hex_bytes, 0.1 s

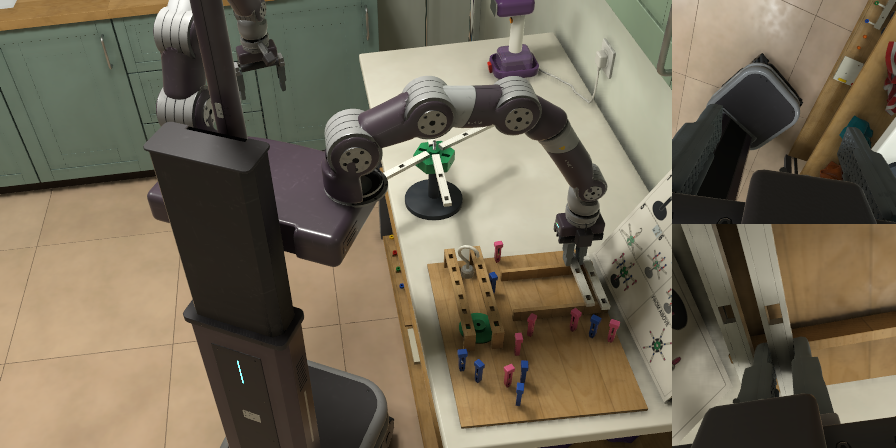R 443 1297 1242, 0 100 0, -100 0 -6, 17. L -268 1090 1694, 0 100 0, 96 0 28, 94. Base. Camera 1363, -5 68 73, 100 7 0

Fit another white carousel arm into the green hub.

7A28417438087FF7ABFFF800800800800800800000800800800
